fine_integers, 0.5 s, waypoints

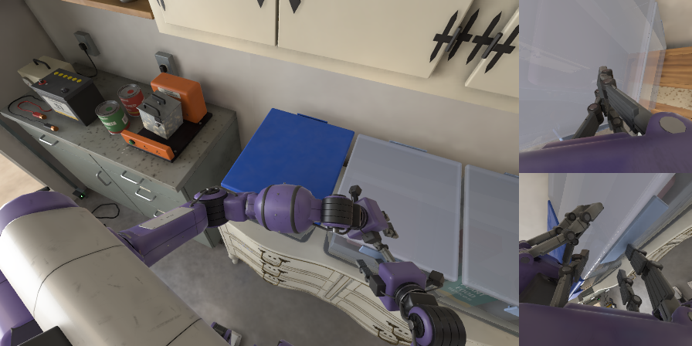R 425 -291 274, 66 38 -64, -57 -29 -77, 63. L 520 -314 279, 45 -62 -64, 37 -52 77, 0. Camera 91 -134 981, 51 28 -81, 44 -90 -4
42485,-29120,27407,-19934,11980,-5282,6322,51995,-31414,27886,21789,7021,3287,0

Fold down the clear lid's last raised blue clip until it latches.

43553,-29370,27316,-19866,11589,-5555,6029,51360,-31710,26409,22172,6839,3136,46
